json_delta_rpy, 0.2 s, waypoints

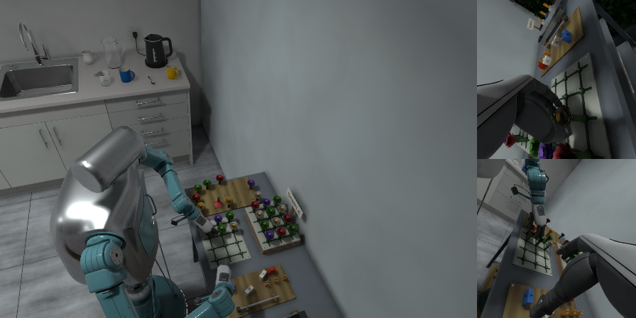R 412 -186 193, 5 25 -97, 19 95 26, 96, tips 15 -12 123, 21 106 124, 4 106 125. L 369 116 68, 26 26 -93, -75 65 -3, 35, tips 14 -20 124, 21 -71 125, 3 -69 125. Base. Camera 343 -749 1424, 11 70 -70, 99 -9 6

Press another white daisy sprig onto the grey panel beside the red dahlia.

{"right": {"position": {"x": 0.5, "y": 0.0, "z": -0.2}, "thumb": {"thumb_x": -0.1, "thumb_y": 0.0, "thumb_z": 0.0}, "index": {"index_x": 0.0, "index_y": -0.1, "index_z": 0.0}}, "left": {"position": {"x": 0.0, "y": 1.1, "z": -7.5}, "rotation": {"roll": 0.1, "pitch": 0.2, "yaw": 0.1}, "grip": 0.21, "thumb": {"thumb_x": 3.8, "thumb_y": -33.2, "thumb_z": -10.8}, "index": {"index_x": -0.7, "index_y": 21.6, "index_z": -6.7}, "middle": {"middle_x": 0.7, "middle_y": 10.1, "middle_z": -3.5}}, "base": {"forward": -0.1, "left": 0.2, "turn_left": 0.0}}
